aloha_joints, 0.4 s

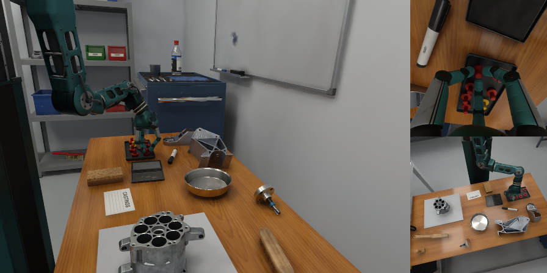R joints -64 0 94 -38 -82 -108, 281 262 37, 0 0 -100, -99 12 0, 19, tips 0 -18 152, 15 9 153, -16 9 152. Torso joints 708. Base. Camera 332 -762 427, 18 93 -31, 98 -17 3
[-1.119, 0.008, 1.647, -0.660, -1.429, -1.883, 0.13, 0.000, -0.018, 0.152, 0.015, 0.009, 0.153, -0.016, 0.009, 0.152, 0.708, 0.000, 0.000, 0.000]

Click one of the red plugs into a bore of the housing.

[-1.119, 0.007, 1.635, -0.661, -1.418, -1.873, 0.00, 0.000, -0.010, 0.152, 0.007, 0.004, 0.153, -0.010, 0.006, 0.152, 0.708, 0.000, 0.000, 0.000]
